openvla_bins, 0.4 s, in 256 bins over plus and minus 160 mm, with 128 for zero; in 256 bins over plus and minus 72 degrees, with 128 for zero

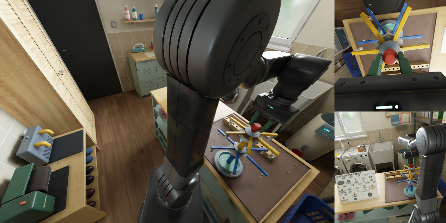R 362 57 465, -3 74 67, -44 -61 66, 34. Base. Camera 712, 0 -74 -68

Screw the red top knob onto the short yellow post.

127 129 128 128 128 128 58 128 128 128
